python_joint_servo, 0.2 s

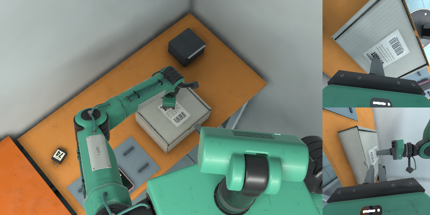R joints -28 17 -19 110 1 -6 -86, 421 -145 133, 88 37 -31, 28 12 95, 13. L joints 61 0 -99 62 67 -69 -45, 568 -82 98, 0 -1 -100, -92 40 0, 0. Torso joints 931. Base. Camera -76 240 1629, 38 -17 -91, -34 -94 4
right.servo_j([-0.489, 0.297, -0.324, 1.927, 0.015, -0.112, -1.493])
right.gripper.move(0.013)
left.servo_j([1.064, 0.004, -1.723, 1.076, 1.171, -1.206, -0.793])
left.gripper.move(0.000)
torso.move(0.931)
base.move(0.000, 0.000, 0.000)

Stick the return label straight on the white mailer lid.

right.servo_j([-0.582, 0.332, -0.293, 2.049, 0.009, -0.136, -1.481])
left.servo_j([1.074, 0.017, -1.719, 1.129, 1.165, -1.226, -0.759])
